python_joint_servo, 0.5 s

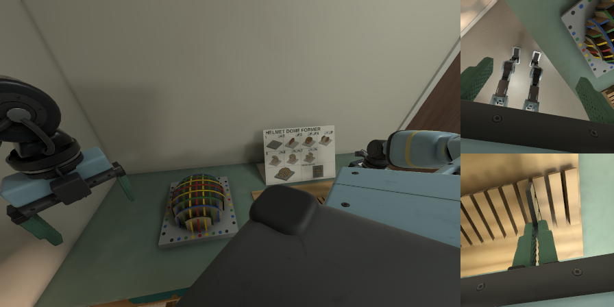R joints 83 123 -109 77 114 -58 -17, 5 -782 115, 0 0 -100, -63 -78 0, 5. L joints 115 6 -78 86 -81 104 -98, 431 -31 358, 0 0 -100, 0 -100 0, 110. Torso joints 484. Base. Head -49 34. Camera 115 -67 624, 54 -62 -56, -75 -66 0
right.servo_j([1.445, 2.155, -1.898, 1.337, 1.989, -1.007, -0.300])
right.gripper.move(0.005)
left.servo_j([2.011, 0.109, -1.355, 1.502, -1.415, 1.813, -1.711])
left.gripper.move(0.110)
torso.move(0.484)
base.move(0.000, 0.000, 0.000)
head.move(-0.851, 0.600)

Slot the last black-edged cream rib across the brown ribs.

right.servo_j([1.311, 2.277, -1.602, 1.396, 2.003, -1.218, -0.288])
right.gripper.move(0.000)
